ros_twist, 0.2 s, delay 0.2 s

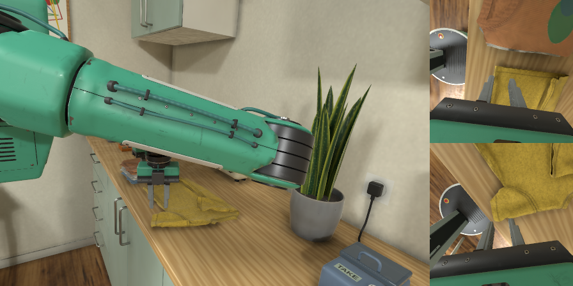R 391 -15 74, 3 0 -100, 91 -41 3, 29. L 446 227 70, 2 0 -100, 100 4 2, 29. Camera 135 -647 436, 55 80 -25, 83 -55 8

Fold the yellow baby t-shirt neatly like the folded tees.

right_twist: {linear: {x: 0.000, y: 0.000, z: 0.000}, angular: {x: 0.00, y: 0.00, z: 0.00}}
right_gripper: {position: 0.029}
left_twist: {linear: {x: 0.000, y: 0.000, z: 0.000}, angular: {x: 0.00, y: 0.00, z: 0.00}}
left_gripper: {position: 0.029}
